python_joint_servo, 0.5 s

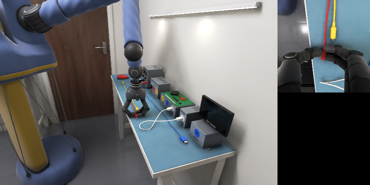R joints 122 49 111 109 41 7 159, 152 -876 2, 0 1 -100, 71 -71 0, 4, tips 0 -15 158, 15 10 159, -15 14 159. Torso joints 721. Base. Camera -471 -1287 491, 77 48 -42, 53 -85 0
arm.servo_j([2.127, 0.848, 1.931, 1.894, 0.724, 0.117, 2.776])
arm.gripper.move(0.004)
arm.move_thumb(0.000, -0.015, 0.158)
arm.move_index(0.015, 0.010, 0.159)
arm.move_middle(-0.015, 0.014, 0.159)
torso.move(0.721)
base.move(0.000, 0.000, 0.000)

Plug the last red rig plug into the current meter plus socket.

arm.servo_j([2.145, 0.806, 1.866, 1.921, 0.792, 0.132, 2.627])
arm.gripper.move(0.000)
arm.move_thumb(0.000, 0.006, 0.144)
arm.move_index(0.015, -0.006, 0.149)
arm.move_middle(-0.015, -0.005, 0.149)
